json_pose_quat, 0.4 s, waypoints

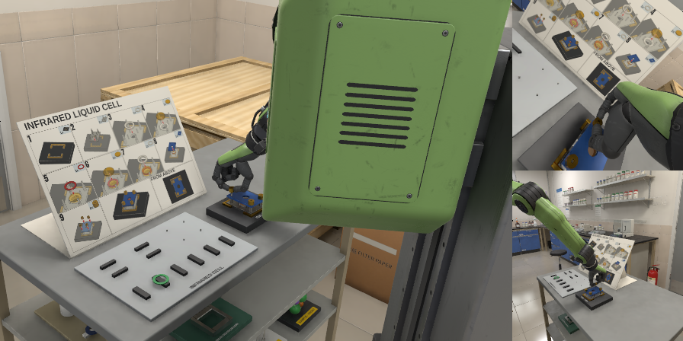R 199 -660 57, -4 5 -100, 92 -38 -5, 3, tips 18 33 106, 19 58 108, 7 45 62, -10 43 56. Base. Camera 135 488 658, 1 -91 -42, -100 -4 7
{"arm": {"position": [0.199, -0.660, 0.057], "rotation": [0.031, -0.832, -0.554, 0.003], "gripper": 0.003, "thumb": [0.018, 0.033, 0.106], "index": [0.019, 0.058, 0.108], "middle": [0.007, 0.045, 0.062], "ring": [-0.010, 0.043, 0.056]}, "base": [0.000, 0.000, 0.000]}

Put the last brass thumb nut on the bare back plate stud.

{"arm": {"position": [0.198, -0.660, 0.048], "rotation": [0.012, -0.832, -0.554, 0.001], "gripper": 0.000, "thumb": [0.017, 0.037, 0.105], "index": [0.020, 0.052, 0.105], "middle": [0.007, 0.044, 0.063]}}
